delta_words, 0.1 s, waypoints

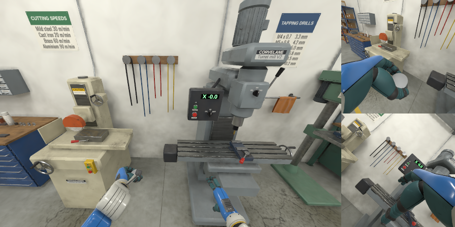R 197 568 321, -7 76 65, -9 -65 75, 96, tips 15 -12 123, 21 106 124, 4 106 125. L -166 509 377, 40 70 58, 82 0 -57, 43, tips 15 -17 124, 21 -73 125, 4 -76 125. Base. Head 0 26. Camera 1755, 0 43 90, 100 -1 0

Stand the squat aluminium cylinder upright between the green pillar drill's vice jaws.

R right 6 down 5 away 9 tipaway 0t500500500i500500500 L right 6 down 3 away 10 tipnear 1 tipleft 1 close 14t502482497i499510498m500507499 B540477499 E504501
